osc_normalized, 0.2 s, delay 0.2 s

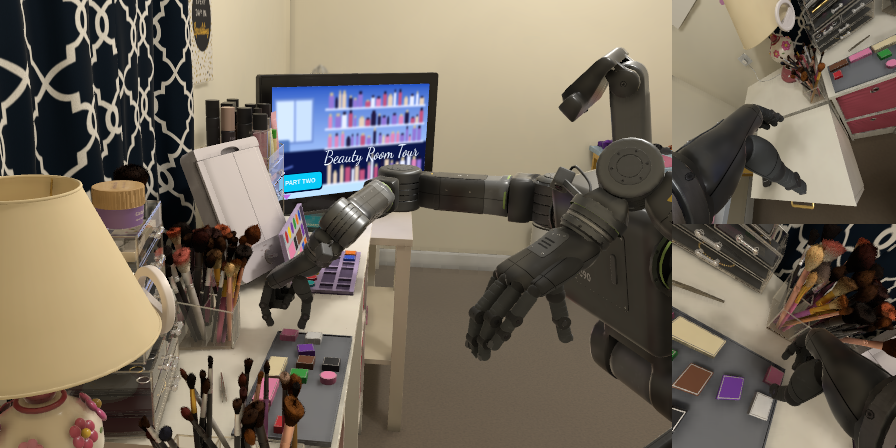R 635 -197 42, 0 0 -100, 92 -39 0, 28, tips 15 17 124, 15 77 125, 6 43 75, -10 40 66, -21 39 60. L 444 308 228, 0 0 -100, -100 0 0, 96, tips 15 12 123, 21 -106 124, 4 -106 125, -13 -107 122, -28 -104 102. Camera 837 956 568, -24 -93 -28, -97 24 3

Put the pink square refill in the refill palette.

[0.000, -0.005, -0.001, 0.000, 0.000, 0.000, 0.41, 0.000, 0.000, 0.000, 0.000, 0.000, 0.000, 0.000, 0.000, 0.000, 0.000, 0.000, 0.000, 0.000, 0.000, 0.000, 0.000, 0.000, 0.000, 0.000, 0.000, 0.000, -1.00, 0.000, 0.000, 0.000, 0.000, 0.000, 0.000, 0.000, 0.000, 0.000, 0.000, 0.000, 0.000, 0.000, 0.000, 0.000]
